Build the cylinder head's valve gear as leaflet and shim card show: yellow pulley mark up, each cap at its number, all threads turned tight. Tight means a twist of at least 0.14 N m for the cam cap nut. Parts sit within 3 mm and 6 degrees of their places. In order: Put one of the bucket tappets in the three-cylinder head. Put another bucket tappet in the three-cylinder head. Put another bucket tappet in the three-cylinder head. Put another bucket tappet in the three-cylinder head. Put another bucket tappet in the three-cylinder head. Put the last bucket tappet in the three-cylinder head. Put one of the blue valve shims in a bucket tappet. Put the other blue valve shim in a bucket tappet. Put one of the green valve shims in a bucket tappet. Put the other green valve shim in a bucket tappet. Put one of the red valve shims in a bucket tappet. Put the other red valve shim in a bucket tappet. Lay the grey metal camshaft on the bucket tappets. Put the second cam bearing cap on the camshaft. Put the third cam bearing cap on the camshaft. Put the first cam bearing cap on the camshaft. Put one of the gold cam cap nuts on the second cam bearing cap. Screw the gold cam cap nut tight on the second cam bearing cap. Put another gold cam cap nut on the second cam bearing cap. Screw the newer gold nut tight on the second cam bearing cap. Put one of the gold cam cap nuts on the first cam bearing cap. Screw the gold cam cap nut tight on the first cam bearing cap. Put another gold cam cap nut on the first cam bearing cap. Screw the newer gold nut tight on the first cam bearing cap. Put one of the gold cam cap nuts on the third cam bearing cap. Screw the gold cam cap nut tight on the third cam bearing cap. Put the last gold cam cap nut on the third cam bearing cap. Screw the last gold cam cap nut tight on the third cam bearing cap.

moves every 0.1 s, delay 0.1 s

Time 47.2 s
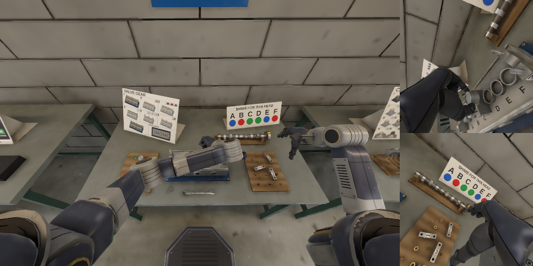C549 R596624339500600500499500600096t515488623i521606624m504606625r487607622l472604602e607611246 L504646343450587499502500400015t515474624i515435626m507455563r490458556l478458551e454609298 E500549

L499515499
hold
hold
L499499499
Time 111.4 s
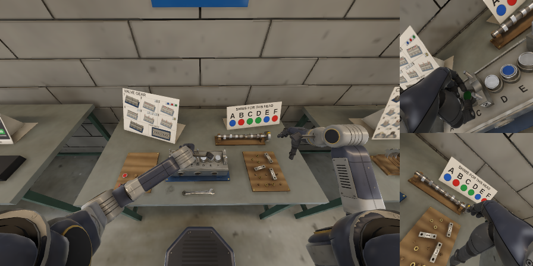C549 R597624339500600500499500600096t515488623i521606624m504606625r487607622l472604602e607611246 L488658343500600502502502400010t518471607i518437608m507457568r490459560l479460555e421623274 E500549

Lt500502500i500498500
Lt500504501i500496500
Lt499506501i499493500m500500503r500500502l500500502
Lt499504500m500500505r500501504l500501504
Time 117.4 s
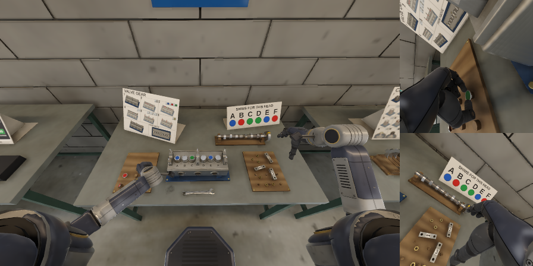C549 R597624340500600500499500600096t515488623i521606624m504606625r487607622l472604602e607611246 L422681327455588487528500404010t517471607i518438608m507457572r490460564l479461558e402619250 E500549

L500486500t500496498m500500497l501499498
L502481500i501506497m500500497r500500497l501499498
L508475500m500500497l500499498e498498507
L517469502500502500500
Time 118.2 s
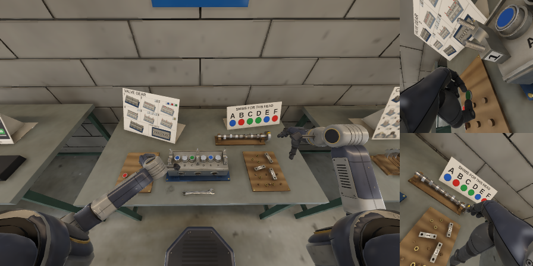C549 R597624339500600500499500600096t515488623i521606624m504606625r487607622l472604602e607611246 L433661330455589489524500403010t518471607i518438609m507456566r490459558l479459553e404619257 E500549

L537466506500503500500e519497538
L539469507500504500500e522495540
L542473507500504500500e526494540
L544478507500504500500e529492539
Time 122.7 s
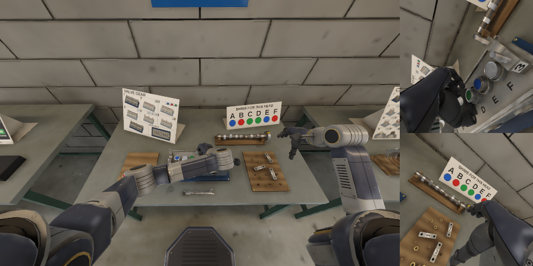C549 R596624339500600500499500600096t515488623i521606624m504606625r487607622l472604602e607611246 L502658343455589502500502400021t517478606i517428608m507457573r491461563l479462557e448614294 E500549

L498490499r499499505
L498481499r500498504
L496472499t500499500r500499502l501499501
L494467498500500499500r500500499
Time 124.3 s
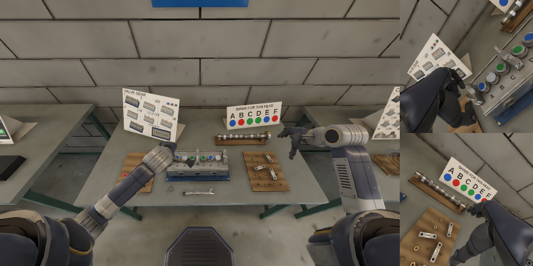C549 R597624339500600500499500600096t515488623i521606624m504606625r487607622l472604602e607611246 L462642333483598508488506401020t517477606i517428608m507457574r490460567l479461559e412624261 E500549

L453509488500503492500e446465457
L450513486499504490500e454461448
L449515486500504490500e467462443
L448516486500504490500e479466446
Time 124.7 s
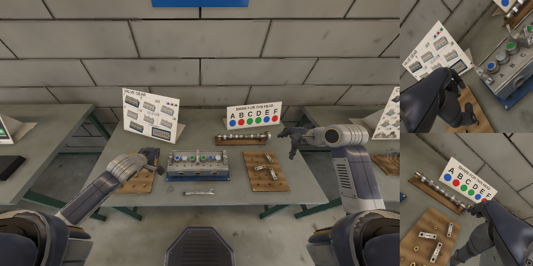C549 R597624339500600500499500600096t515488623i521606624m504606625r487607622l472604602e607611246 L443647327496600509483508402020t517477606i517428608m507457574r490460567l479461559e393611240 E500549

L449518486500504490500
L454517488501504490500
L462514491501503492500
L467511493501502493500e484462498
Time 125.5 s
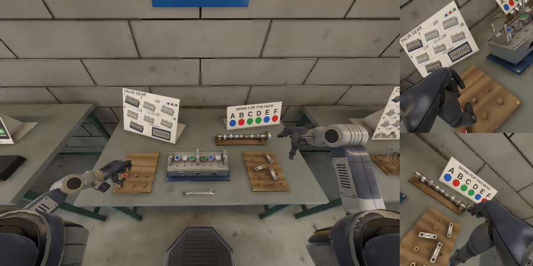C549 R597624340500600500499500600096t515488623i521606624m504606625r487607622l472604602e607611247 L408660319520598509476514404020t517477606i517428608m507457574r490460567l479461559e381585218 E500549

L458516489501504492500e506514500
L460518491501504492500e508521505
L470522492501503493500e507522510
L481523494501502496500
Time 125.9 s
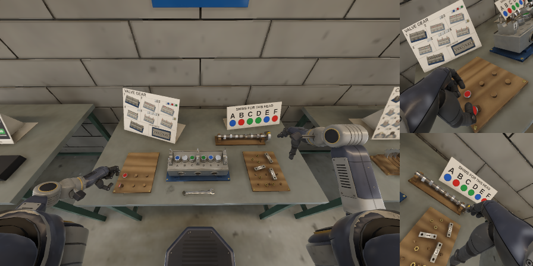C549 R597624340500600500499500600096t515488623i521606624m504606625r487607622l472604602e608611247 L392667315532594509473518405020t517477606i517428608m507457574r490460567l479461559e384592218 E500549

L491521497500501499500
L498516499
hold
hold
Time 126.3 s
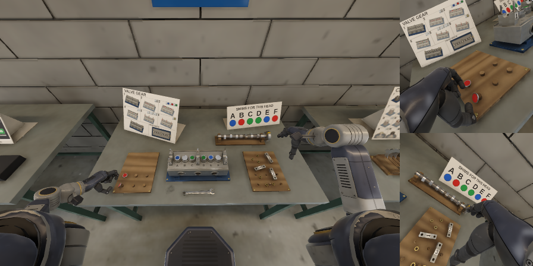C549 R597624340500600500499500600096t515488623i521606624m504606625r487607622l472604602e608611247 L389675314535593509472519406020t517477606i517428608m507457574r490460567l479461559e386598222 E500549

hold
hold
L500500499
L501501499
L503506500500500501500
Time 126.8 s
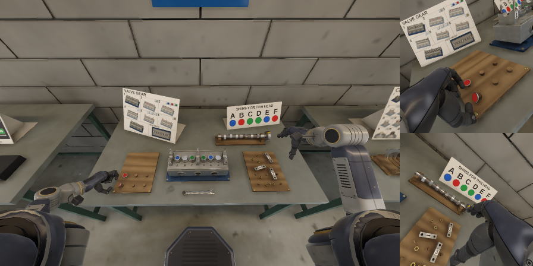C549 R597624340500600500499500600096t515488623i521606624m504606625r487607622l472604602e608611247 L388675314534594509472519406020t517477606i517428608m507457574r490460567l479461559e386598222 E500549

L506512501501500502500
L507515501501500502500
L506515501
L504509500
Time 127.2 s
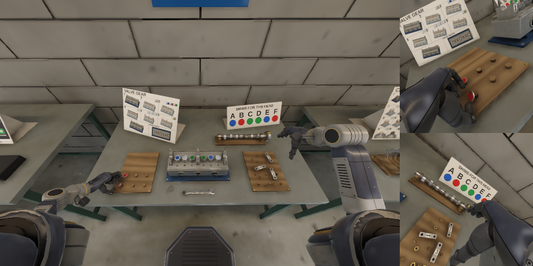C549 R597624340500600500499500600096t515488623i521606624m504606625r487607622l472604602e608611247 L391681314532594509472519406020t517477606i517428608m507457574r490460567l479461559e388602223 E500549

hold
L500500499
Lt500501500
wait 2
L501500500
Le497497502
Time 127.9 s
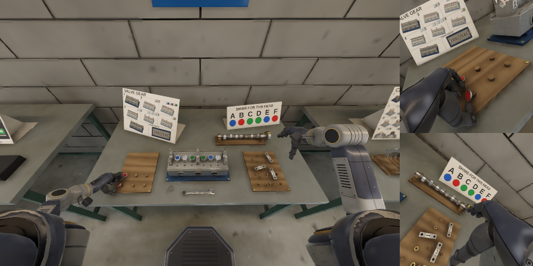C549 R597624340500600500499500600096t515488623i521606624m504606625r487607622l472604602e608611247 L391683314532594509472519406020t517478606i517428608m507457574r490460567l479461559e389603224 E500549

hold
L500500499500500500500
hold
Lt500500501
Lt500496500i500505500
Lt500495500
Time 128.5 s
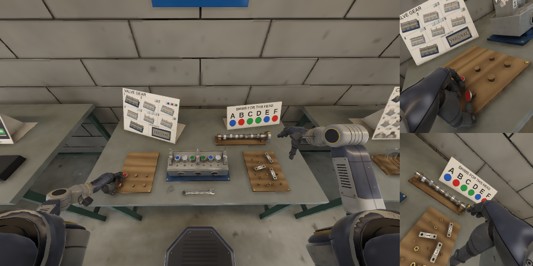C549 R597624340500600500499500600096t515488623i521606624m504606625r487607622l472604602e608611247 L391683315532594509472518406021t517478606i517428608m507457574r490460567l479461559e388602224 E500549

Li500505500
Li500505500
Lt500498500i501505500
Lt500498500i500505500
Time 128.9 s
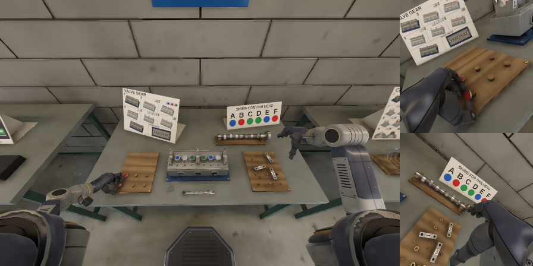C549 R597624340500600500499500600096t515488623i521606624m504606625r487607622l472604602e608611247 L391683315532594509472518406013t517473606i517435608m507457574r490460567l479461559e388602224 E500549

Lt500497500i500505500
L501499499t500500499i500501499
Lt501498499i501503498m500500498r500500497l500500498
Lt501497499m500500497
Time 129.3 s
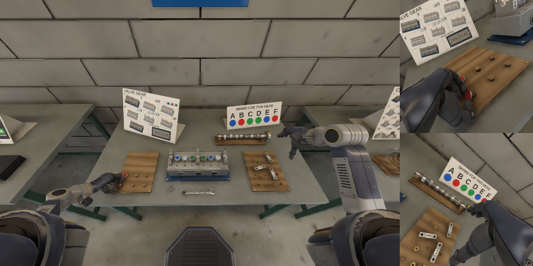C549 R597624340500600500499500600096t515488623i521606624m504606625r487607622l472604602e608611247 L391682315532594509472519406010t517472607i518438608m507457574r490460567l479461559e388602224 E500549

Lt501496499i501504499m500500497r500500497l500500497e504505500
Lt500497498m500500497r500500497e511513498
Li501505498m500500497r500500497l501499498e516518497
Lm500500497r500500497l501499498e518520498
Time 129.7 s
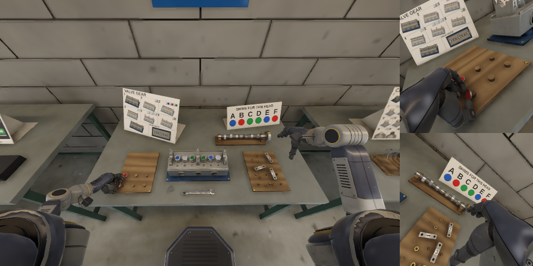C549 R597624340500600500499500600096t515488623i521606624m504606625r487607622l472604602e608611247 L392683314532594509472519406009t518471607i518437608m507457570r490460563l479461556e390605223 E500549

Le519521500
Lm500500497r500499497l500500498e519520502
Le520520504
Le520519506
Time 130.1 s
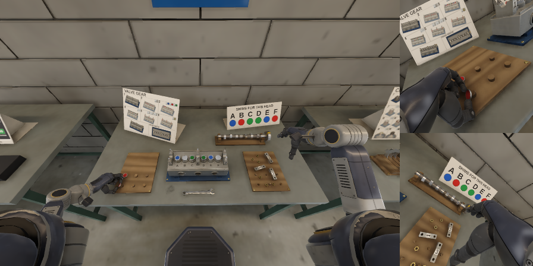C549 R597624340500600500499500600096t515488623i521606624m504606625r487607622l472604602e607611247 L391683315532594509472519406009t518471606i518437608m507457567r490460560l479460554e398613223 E500549

Lt500498499m500499498r500499499l500499499e520518507
Le520517509
L501500500e519516511
Lr500499499e519514512
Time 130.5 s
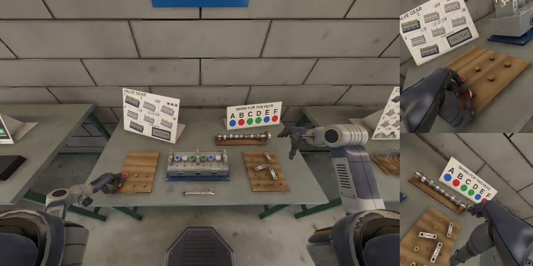C549 R597624340500600500499500600096t515488623i521606624m504606625r487607622l472604602e607611247 L391683314532594509472519406010t518471607i518437608m507456564r490459558l478459552e407621226 E500549

Le518513513
Le517511513
Le516510514
Le515509514
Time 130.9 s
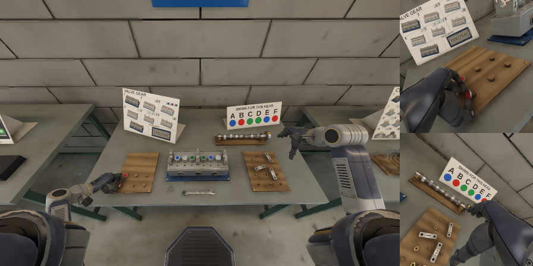C549 R597624340500600500499500600096t515488623i521606624m504606625r487607622l472604602e607611247 L391683315532594509472519406010t518471607i518437608m507456564r490458558l478459552e415627231 E500549

Le514507514
Le513506514
Le512505513
Le511505513
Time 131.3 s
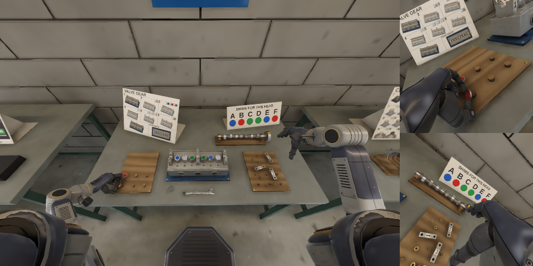C549 R597624340500600500499500600096t515488623i521606624m504606625r487607622l472604602e607611247 L391683315532594509472519406010t518471607i518437608m507456564r490458557l478459552e421630237 E500549

Le510504513
L501500499e509503513
Le509502513
Le508502512
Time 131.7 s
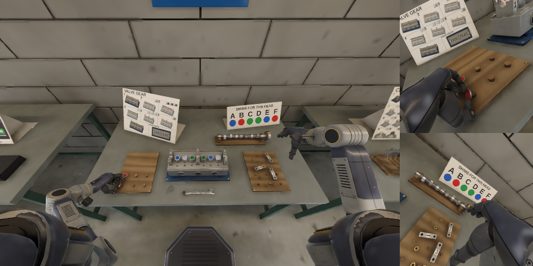C549 R597624340500600500499500600096t515488623i521606624m504606625r487607622l472604602e607611247 L391682314532594509472519406010t518471607i518437608m507456564r490458557l478459552e426632243 E500549

Le507502512
Le507501512
Le507500512
Le506500512
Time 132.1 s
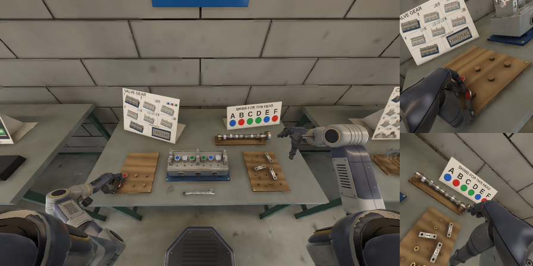C549 R597624340500600500499500600096t515488623i521606624m504606625r487607622l472604602e607611246 L391683314532594509472519406010t518471607i518437608m507456564r490458557l478459552e429633248 E500549

L501497500
L501491500
L502484500
L504478501
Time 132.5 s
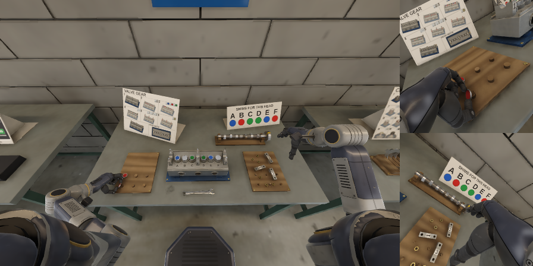C549 R597624339500600500499500600096t515488623i521606624m504606625r487607622l472604602e607611246 L392681314532594509472518406010t518471607i518437608m507456564r490458557l478459552e431633251 E500549

L513475504500499503500
L524474508499497507500
L536475511499496510500
L543475513500495512500
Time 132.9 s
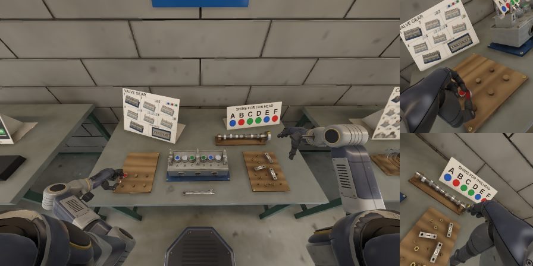C549 R597624340500600500499500600096t515488623i521606624m504606625r487607622l472604602e608611246 L397671316527596509473516405010t518471607i518437608m507456564r490458557l478459552e437634248 E500549

L547474513500494512500
L547474513499494512500
L546475514499495512500
L546475514500495512500
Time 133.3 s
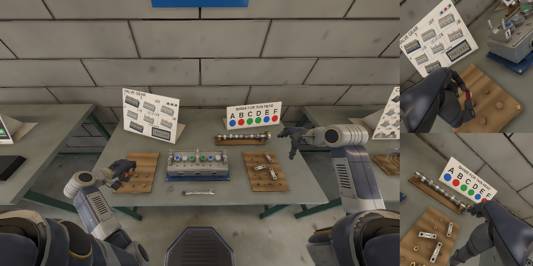C549 R597624340500600500499500600096t515488623i521606624m504606625r487607622l472604602e607611247 L416660322508599508479510403010t518471607i518437608m507456564r490458557l478459552e451635238 E500549

L546475514500495511500
L546475514500494511500
L545476514499494513500
L543478513499494514500
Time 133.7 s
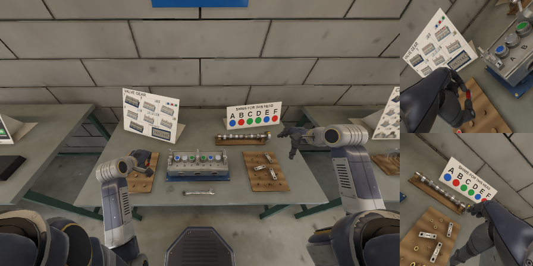C549 R597624340500600500499500600096t515488623i521606624m504606625r487607622l472604602e607611247 L436649329489599508485506401009t518471607i518437608m507456564r490458557l478459552e451635233 E500549

L536481512500494512500
L527486509500495508500
L523489507499497505500
L523492506499498504500
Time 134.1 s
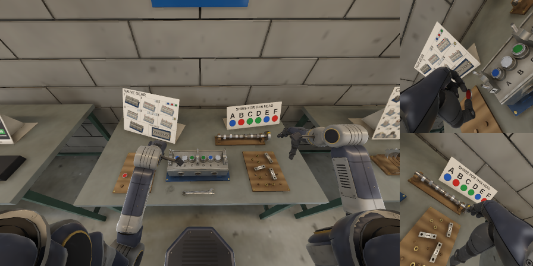C549 R597624340500600500499500600096t515488623i521606624m504606625r487607622l472604602e607611246 L452641335471596505492503400009t518471607i518437608m507456564r490458557l478459552e443635245 E500549

L523497506500498504500
L523503507500498504500m500500501
L527510508499497506500t499500499i500504498
L532516510499496509500m500500502r500500501l501501501
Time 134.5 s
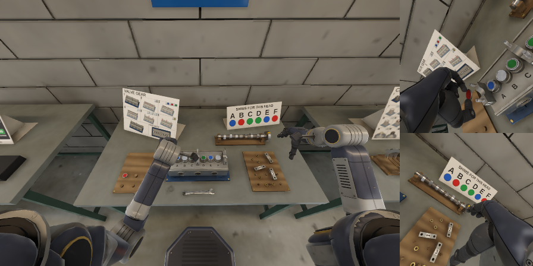C549 R597624339500600500499500600096t515488623i521606624m504606625r487607622l472604602e607611246 L462640338465594503496502400009t518471607i518437608m507456564r490458557l478459552e441633256 E500549

L531521510499496509500m500500502r500500502l501501502
L525524507500497507500t500499499m500500502
L514524503500498504500t500498499l500500501
L505521501
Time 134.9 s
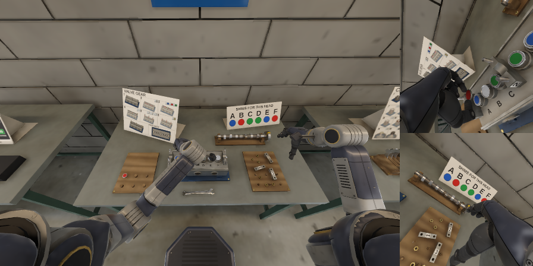C549 R597624339500600500499500600096t515488623i521606624m504606625r487607622l472604602e607611246 L475648342453588499501500400010t517472607i518438608m507456567r490458559l479460554e444630267 E500549

L500513499
L499505498t500499499
Lr500500501
Lm500500501
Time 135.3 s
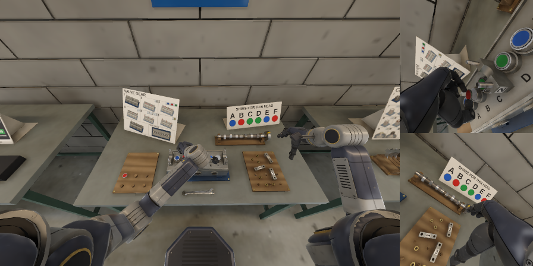C549 R597624339500600500499500600096t515488623i521606624m504606625r487607622l472604602e607611246 L476655342452588499502500400010t518471607i518438608m507456567r490458560l479460554e445631267 E500549

hold
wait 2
L498499499
hold
hold
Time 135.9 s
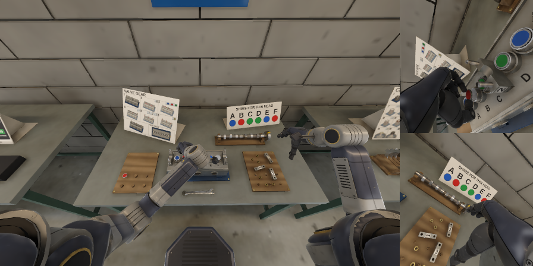C549 R597624339500600500499500600096t515488623i521606624m504606625r487607622l472604602e607611246 L476654342452588499502500400010t518471607i518438608m507456568r490458560l479460554e445631266 E500549

L499502500502501500500
L499505500504502500500
L499506499504502500500
L499505499
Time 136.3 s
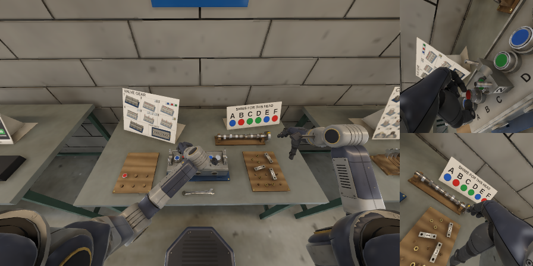C549 R597624339500600500499500600096t515488623i521606624m504606625r487607622l472604602e607611246 L476656343452588502501503400010t518471607i518438608m507456568r490458560l479460554e444631264 E500549

L499504499
hold
hold
hold
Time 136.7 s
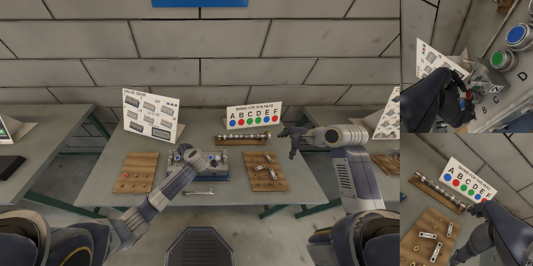C549 R597624339500600500499500600096t515488623i521606624m504606625r487607622l472604602e607611246 L476657343452588504500505400010t518471607i518438608m507456568r490458560l479460554e444632263 E500549

Le495498506
L499499499e488496512
Le485493516
Le484491518
